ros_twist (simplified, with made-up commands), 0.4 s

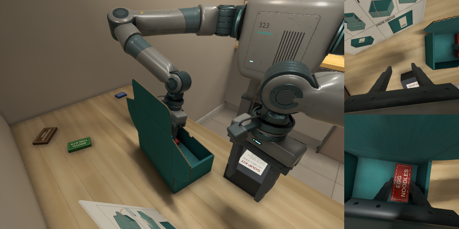R 505 -205 911, 22 -6 -97, -27 -96 0, 58. L 558 115 1028, -1 1 -100, -25 -97 0, 70. Base. Camera 871 137 1405, -63 -52 -57, -65 76 2

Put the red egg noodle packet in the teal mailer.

right_twist: {linear: {x: 0.001, y: -0.001, z: -0.002}, angular: {x: 0.00, y: 0.00, z: 0.00}}
right_gripper: {position: 0.068}
left_twist: {linear: {x: 0.000, y: 0.000, z: 0.000}, angular: {x: 0.00, y: 0.00, z: 0.00}}
left_gripper: {position: 0.070}
cmd_vel: {linear: {x: 0.000, y: 0.000}, angular: {z: 0.000}}
